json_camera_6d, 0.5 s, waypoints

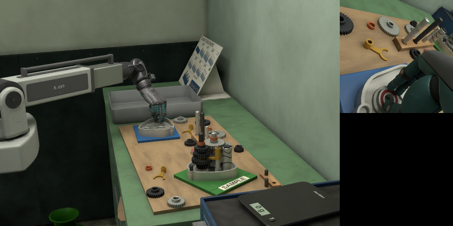R -46 22 1972, 4 95 31, 74 19 -65, 15, tips 15 33 122, 24 63 123, 6 64 124, -8 31 78, -18 32 71. Base. Camera 695, -4 -95 -31
{"arm": {"position": [-0.046, 0.022, 1.972], "rotation": [0.673, -0.255, 0.694, 0.739, 0.186, -0.648], "gripper": 0.015, "thumb": [0.015, 0.033, 0.122], "index": [0.024, 0.063, 0.123], "middle": [0.006, 0.064, 0.124], "ring": [-0.008, 0.031, 0.078], "little": [-0.018, 0.032, 0.071]}, "base": [0.000, 0.000, 0.000]}

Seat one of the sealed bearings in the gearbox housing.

{"arm": {"position": [-0.047, 0.036, 1.977], "rotation": [0.673, -0.254, 0.694, 0.739, 0.187, -0.647], "gripper": 0.014, "thumb": [0.015, 0.032, 0.122], "index": [0.024, 0.062, 0.123], "middle": [0.006, 0.059, 0.122], "ring": [-0.009, 0.031, 0.078], "little": [-0.018, 0.033, 0.071]}, "base": [0.000, 0.000, 0.000]}
